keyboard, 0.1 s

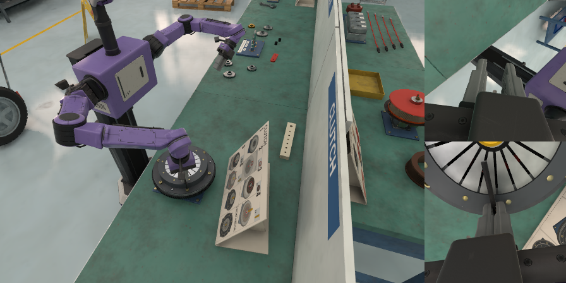R -129 797 562, 0 100 0, 95 0 32, 5. L 11 708 1230, -51 71 -49, -52 -70 -49, 24. Base. Camera 927, -2 73 69, 100 2 0

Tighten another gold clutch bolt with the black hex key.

R> d7 r7 w5 i1 q3 x5
